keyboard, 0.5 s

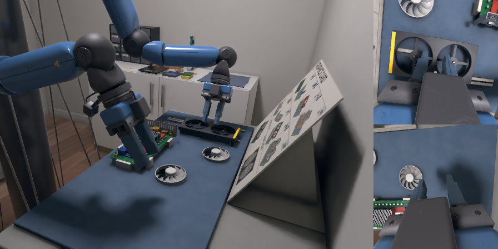R -66 284 475, 46 88 -12, -25 0 -97, 43. L 102 339 811, -19 87 -45, -92 0 38, 32. Base. Camera 1253, 2 41 91, 100 -6 0

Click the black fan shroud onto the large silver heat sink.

L> f19
